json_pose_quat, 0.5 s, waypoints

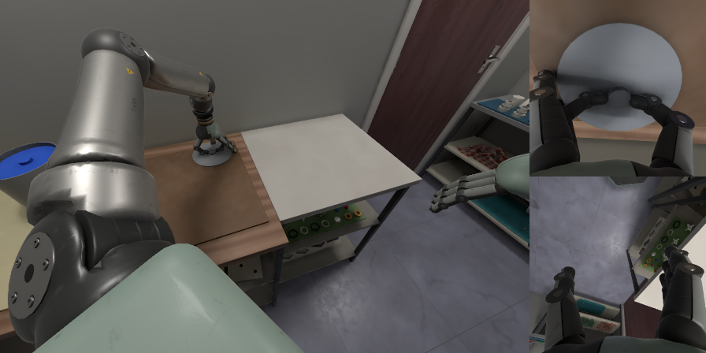R 544 -127 233, 0 0 -100, 0 100 0, 126, tips 0 -75 145, 23 74 147, 0 74 147, -23 74 147. L 496 663 17, 0 1 -100, -86 50 0, 26, tips 0 25 128, 23 -91 139, 0 -19 129, -23 -90 139. Base. Head 40 45. Camera 116 54 561, 54 45 -71, 64 -77 0
{"right": {"position": [0.544, -0.127, 0.233], "rotation": [0.000, 0.000, -1.000, 0.001], "gripper": 0.126, "thumb": [0.000, -0.075, 0.145], "index": [0.023, 0.074, 0.147], "middle": [0.000, 0.074, 0.147], "ring": [-0.023, 0.074, 0.147]}, "left": {"position": [0.496, 0.663, 0.017], "rotation": [0.005, -0.498, 0.867, 0.004], "gripper": 0.026, "thumb": [0.000, 0.025, 0.128], "index": [0.023, -0.091, 0.139], "middle": [0.000, -0.019, 0.129], "ring": [-0.023, -0.090, 0.139]}, "base": [0.000, 0.000, 0.000], "head": [0.699, 0.787]}

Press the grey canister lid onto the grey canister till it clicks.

{"right": {"position": [0.544, -0.126, 0.233]}, "left": {"position": [0.491, 0.664, 0.024], "rotation": [0.004, -0.497, 0.868, 0.005], "gripper": 0.010, "thumb": [0.000, 0.010, 0.121], "index": [0.023, -0.081, 0.144], "middle": [0.000, 0.003, 0.116], "ring": [-0.023, -0.080, 0.144]}, "head": [0.697, 0.787]}
